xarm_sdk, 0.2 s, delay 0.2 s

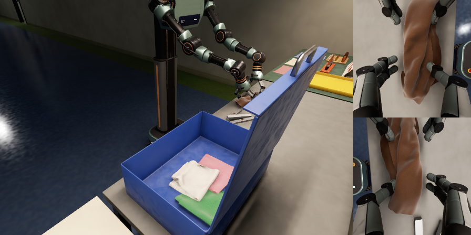R 656 -58 856, 20 38 -90, 98 -2 21, 60, tips 0 -39 146, 12 38 147, -12 37 147. L 655 48 858, 20 -39 -90, -98 -2 -21, 60, tips 0 39 146, 12 -38 147, -12 -38 147. Base. Camera 1109 -1222 1458, -56 63 -54, 74 67 0
right.set_servo_cartesian([655.6, -58.4, 856.3, 167.0, -22.2, 93.9])
right.set_gripper_position(403)
right.move_thumb(0.0, -39.2, 145.6)
right.move_index(11.5, 38.0, 146.9)
right.move_middle(-11.5, 37.4, 147.1)
left.set_servo_cartesian([655.4, 47.8, 857.7, -166.7, -22.5, -94.0])
left.set_gripper_position(407)
left.move_thumb(0.0, 39.4, 145.6)
left.move_index(11.5, -38.2, 146.6)
left.move_middle(-11.5, -38.1, 146.7)
base.move(0.0, 0.0, 0.0)

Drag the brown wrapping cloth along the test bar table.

right.set_servo_cartesian([650.1, -77.1, 895.2, 167.7, -22.3, 93.6])
right.set_gripper_position(406)
right.move_thumb(0.0, -39.9, 145.4)
right.move_index(11.5, 38.7, 146.7)
right.move_middle(-11.5, 38.4, 146.9)
left.set_servo_cartesian([650.0, 65.4, 896.4, -167.4, -22.4, -94.1])
left.set_gripper_position(405)
left.move_thumb(0.0, 39.6, 145.6)
left.move_index(11.5, -38.8, 146.3)
left.move_middle(-11.5, -38.0, 146.7)
base.move(-0.2, -0.2, 0.0)
